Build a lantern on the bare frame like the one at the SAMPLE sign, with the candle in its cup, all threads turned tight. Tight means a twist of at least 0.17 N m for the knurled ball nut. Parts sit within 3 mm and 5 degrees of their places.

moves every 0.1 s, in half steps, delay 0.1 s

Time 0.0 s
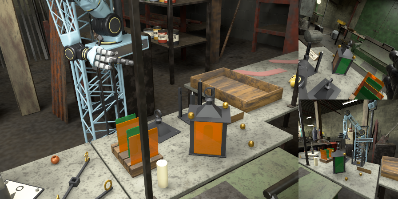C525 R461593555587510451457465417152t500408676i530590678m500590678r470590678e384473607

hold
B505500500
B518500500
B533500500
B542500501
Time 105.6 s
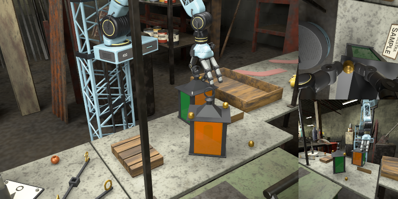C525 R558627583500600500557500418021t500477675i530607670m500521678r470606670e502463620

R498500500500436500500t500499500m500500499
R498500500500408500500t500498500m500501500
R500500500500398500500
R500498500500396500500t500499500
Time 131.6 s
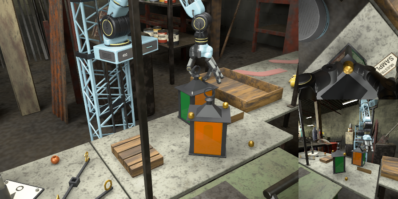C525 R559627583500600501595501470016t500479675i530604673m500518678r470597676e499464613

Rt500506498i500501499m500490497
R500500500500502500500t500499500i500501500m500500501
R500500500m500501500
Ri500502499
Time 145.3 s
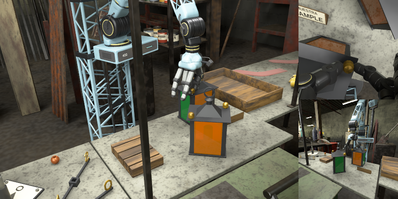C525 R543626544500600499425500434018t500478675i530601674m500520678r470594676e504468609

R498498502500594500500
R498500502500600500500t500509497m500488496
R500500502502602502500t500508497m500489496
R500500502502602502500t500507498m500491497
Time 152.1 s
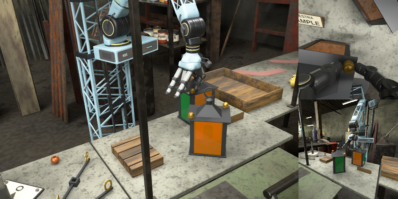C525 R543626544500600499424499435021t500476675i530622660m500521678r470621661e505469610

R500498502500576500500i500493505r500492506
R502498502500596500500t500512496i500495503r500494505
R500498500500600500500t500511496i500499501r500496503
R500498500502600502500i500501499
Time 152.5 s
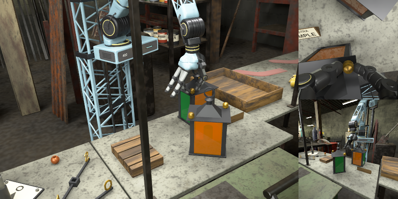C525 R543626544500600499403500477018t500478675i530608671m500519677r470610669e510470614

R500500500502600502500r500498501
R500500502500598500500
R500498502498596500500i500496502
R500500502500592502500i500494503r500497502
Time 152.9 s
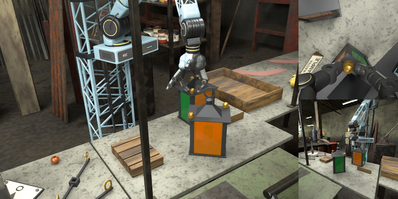C525 R543626544500600500414500551018t500478675i530608670m500519677r470608670e518473620

R500500502502566502500i500494503r500495503e525512519
R500498500500530500500i500494503r500496502
R498498502500506500500i500494503
Ri500495503r500498501
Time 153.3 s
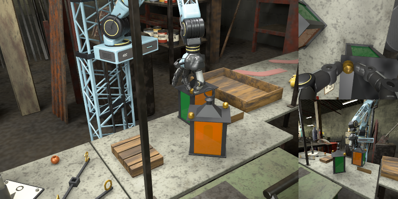C525 R543626544500600500448500585018t500478675i530601673m500519677r470603673e523475624

Ri500496502m500485494r500497502
R500500500500490500500t500505499i500499500m500493498r500499501
R502500500500474500500t500499500i500503498m500500501r500501499
R502500500500448500500m500501500
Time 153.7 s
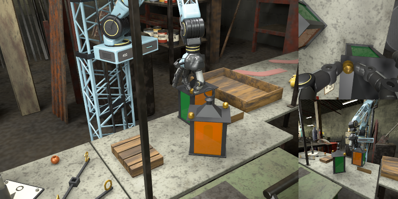C525 R543626544500600500446500584018t500478675i530596676m500519677r470601674e523475624

R500500500500420500500t500499500
R500500500500404500500t500499500i500501500m500500499
R498498500500400500500m500500499
R500498498500402498500
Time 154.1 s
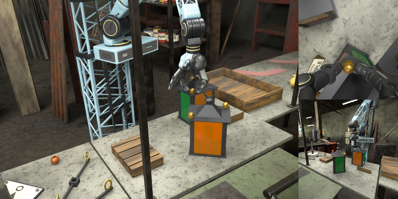C525 R543626544499600499410500544022t500476675i530600674m500522677r470603673e518473620

R500500498500402498500
R500500498500400500500t500501501i500525482m500502501r500522484
R500498500500400500500t500499500m500501501
R500498502500406500500t500503499i500517487m500496499r500515489
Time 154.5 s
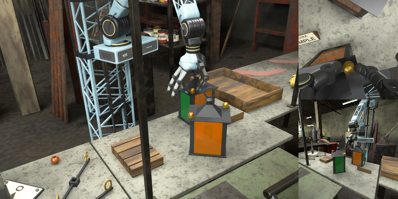C525 R543626544500600499405500469024t500476676i530605671m500523677r470608669e510470613

R498500502500456498500t500508497i500499501m500487496r500498502
R500500500500520498500t500512496i500494505m500481493r500492506
R502500500502566500500t500511496i500492506r500492506
R502500500502592500500t500511496i500492506r500492506
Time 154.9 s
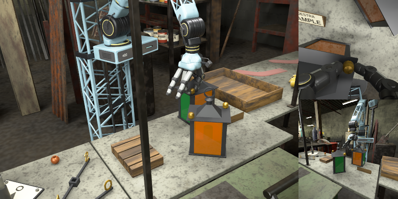C525 R543626544501600499419500441019t500478675i530618662m500520677r470618662e506469610

R502500500500600500500i500492505r500492505e534508526
R500498500500602502500i500492505r500492505
R500500500500600502500i500492505m500483494r500492505
R502500502500600502500i500492505r500492505
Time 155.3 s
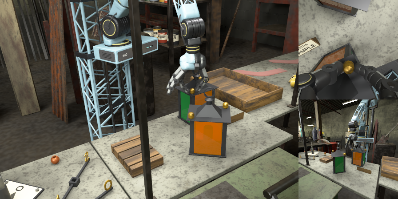C525 R543626544500600500400500509018t500479675i530609668m500520677r470608669e513471616

R500500502500598500500t500506498i500497502m500490497r500496502
R500500502500594500500t500501500i500503498m500498500r500503498
R500500502500572502500t500499500i500505497m500501500r500506496
R502500500500520502500r500505497
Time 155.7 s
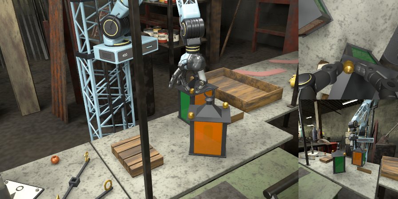C525 R543626544500600500433500574019t500478675i530604672m500521677r470603672e522475623

R500500500500468500500t500499500m500501500
R498500500500430500500i500501499
R498500500500408500500
R500500500500400500500t500500499m500500499
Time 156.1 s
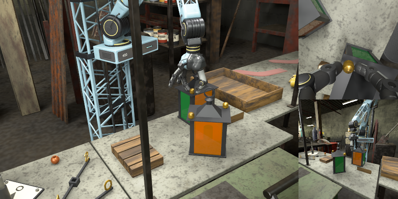C525 R543626544499600500423500564022t500477675i530607669m500522678r470607670e521474622

R500498500500402498500
R500498500500402498500
R500498500500400500500t500498501i500512492m500502501r500515489e455486466
R500498498500402500500t500501501i500517488r500517487
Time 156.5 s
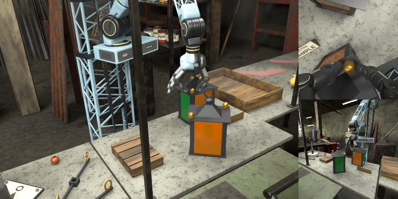C525 R543626544500600499400500494023t500477674i530608669m500523677r470607670e512471615

R498498498500402498500t500502501
R500500502500436498500t500503501
R500500502500500500500t500501500i500501499m500495499r500501500
R500500500500554500500t500505498i500494505m500488497r500497503
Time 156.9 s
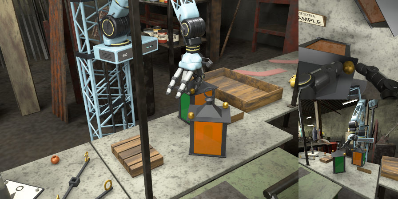C525 R543626544500600499425500434024t500477676i530624658m500525678r470624657e505469609

R500500500500586500500t500510496i500493506m500482494r500493506
R500500500500600500500t500510496i500492506m500483494r500493506
R502500500500602500500t500512496i500492506m500483494r500492506
R500500500500600500500i500492506r500492506
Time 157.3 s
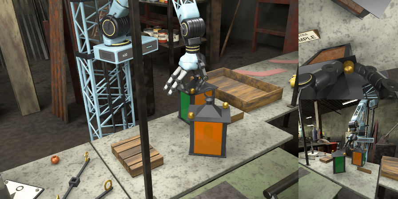C525 R543626544500600499401500485018t500479675i530617663m500520677r470619662e511470614

R500500502500598500500t500511496i500492505r500492506
R500500502502598502500t500508497i500495503m500487495r500495503
R500500502502594502500t500503499i500502499m500496499r500501499
R502500502500582500500t500500499i500506496m500501500r500505496
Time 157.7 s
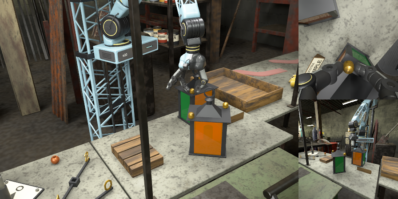C525 R543626544500600500418500557018t500479675i530608669m500520677r470610669e519473621

R500500502500538500500t500499500
R500500502500484500500m500501500
R500500500500440500500t500499500
R498500500500412500500m500501500
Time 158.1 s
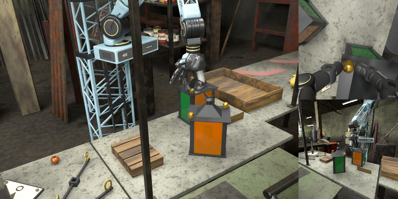C525 R543626544500600500437500578022t500477675i530613666m500522678r470614665e523475623

R500500500500400500500
R500498500500400500500
R500498500500402498500
R500500500500402498500m500499500
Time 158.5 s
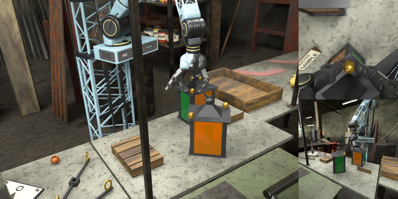C525 R543626544499600500402499518024t500476675i530614666m500523678r470615665e515472618

R500500500500402500500t500502500i500511491m500501500r500510492e455488468
R500498500500402500500t500501500i500510492m500498499r500509493
R498498500500420498500t500505499i500504497m500491498r500503497
R500500500500480498500t500509497i500494505m500484495r500492506
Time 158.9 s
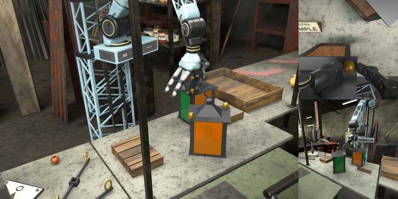C525 R543626544500600499416499446023t500477675i530621660m500524678r470622659e506469610

R500500500500540500500t500511496i500492506m500483494r500492506
R502500500500578500500i500492506r500492506
R502500500500598500500t500511496i500492505m500483494r500492505
R500500500500602500500i500492505r500492505
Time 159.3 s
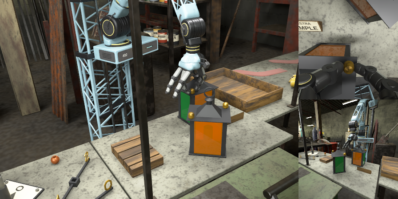C525 R543626544500600499408500460018t500479675i530615665m500520677r470614665e508470612

R500500502500600500500i500492505r500492505
R500500502500600502500i500492505r500492505
R500500502500598502500i500492505r500492504
R502500502500596500500i500491504r500492504
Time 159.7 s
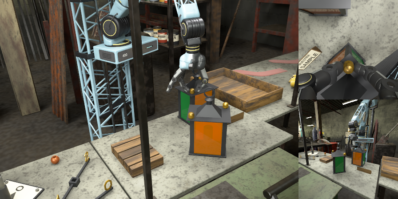C525 R543626544500600500406500535018t500479675i530605671m500520677r470604671e516472618

R502500502500592500500i500492504r500493504
R502500502500564500500
R502500502500526502500
hold
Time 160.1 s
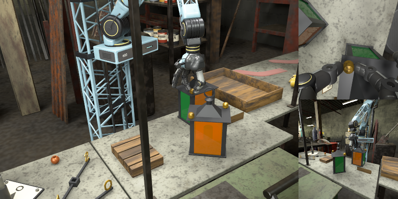C525 R543626544500600499446500584017t500479675i530596676m500520677r470596676e523476624

hold
R500500500500482500500t500507497m500489496
R500500500500462498500t500502499m500497499
R500500500502436498500t500499500m500501500
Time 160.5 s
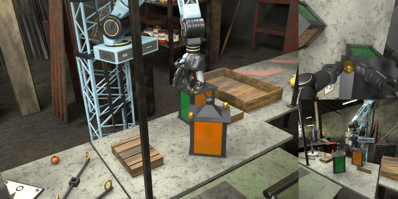C525 R543626544499600499444500583018t500479675i530595676m500520677r470595676e524476624

R500500500500412500500
R500500500500402500500t500499500
R500500502500400500500t500499500m500500499
R500500500500400498500t500499500
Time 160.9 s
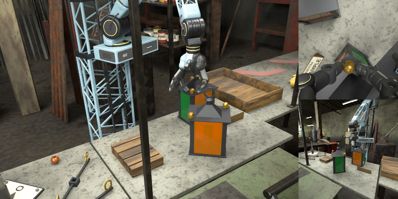C525 R543626544499600500407500537022t500477675i530595676m500522678r470595676e517473619

R500500500500400498500
R500498500500402500500t500502501i500530481m500502501r500530480
R498498500500402500500t500501500m500499500r500529481
R500500500500420498500t500506498i500517489m500491498r500517489
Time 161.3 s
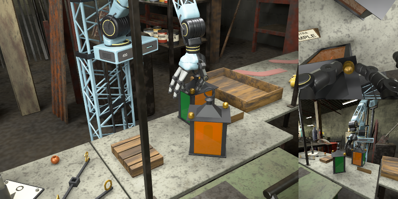C525 R543626544500600499407500462023t500477675i530603673m500523677r470602673e509470613

R498500500500480498500t500510496i500499501m500483494r500495504
R500500500500540500500t500511496i500492506m500483494r500492506e509502506
R502500500500580500500t500512496i500491507r500492506
R500498500500598500500i500493505r500492505
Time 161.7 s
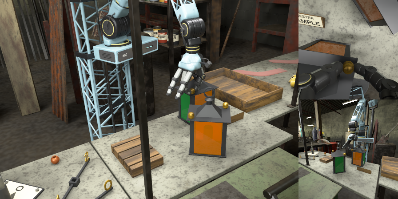C525 R543627544500600499417500445019t500478675i530617664m500520677r470615665e506469610

R500498500500602500500i500493505r500492505
R500500500500600500500r500492505
R500500500500598502500i500496503r500492505
R500500502502598502500t500510496i500498501m500485495r500493504
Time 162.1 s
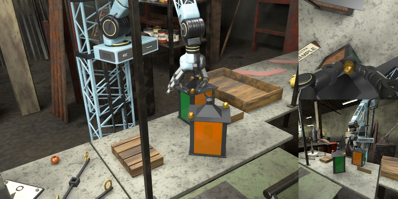C525 R543627544500600499401500517018t500479675i530608670m500520677r470606671e514471617

R500500502500596500500t500505498i500500499m500493498r500499500
R500500500500592500500t500499500i500502499m500500501r500505497
R500500502500552500500m500501500
R502500500500498502500
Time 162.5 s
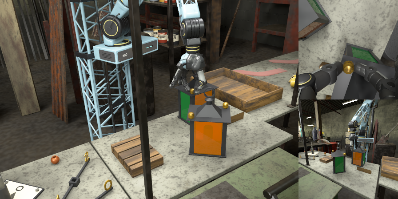C525 R543626544500600500438500579020t500478675i530603673m500521677r470602673e523475623

R500500500500452500500t500499500m500500499
R500500500500418500500
R498498500500402500500
R498498500500400500500
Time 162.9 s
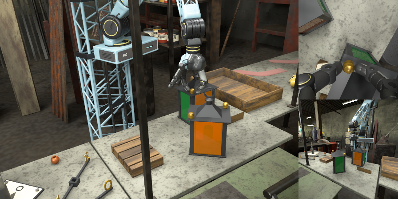C525 R543627544499600500419500558023t500477675i530607671m500522677r470606671e520474621

R500498500500402498500
R500500500500402498500
R500500500500400500500t500501500i500518486m500502501r500519486
R500498500500400500500t500500501m500501501
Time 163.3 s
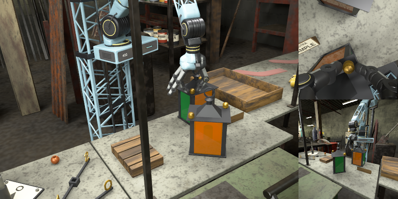C525 R543627544500600499401500486023t500476675i530607671m500523677r470606671e512471615

R500498500500410498500t500505499i500512490m500494499r500511491e459490466
R498500500500462498500t500500501i500505495m500500501r500505496
R498500498500524500500t500501500m500499500
R502500500500570500500t500506498i500499501m500494498r500499501
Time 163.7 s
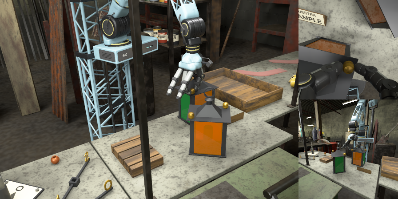C525 R543626544501600499424500435021t500477676i530622659m500522678r470623659e505469609

R502500500500594500500t500511496i500494505m500486495r500494505
R498500500502600500500t500512495i500492506m500482493r500493506
R500500502500600500500t500511496i500492506r500492506
R500500502500598502500t500512496i500492506m500483494r500492506
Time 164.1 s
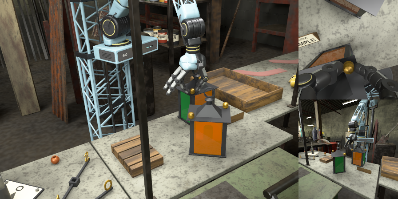C525 R543626544500600500400500492018t500479675i530618662m500520677r470619661e512471614

R500500502500598502500i500492505r500492506
R500500502500598502500t500507498i500498502m500490497r500498502
R500500502500594500500t500501500i500504497m500499500r500504497
R502500502500566500500t500499500m500501500
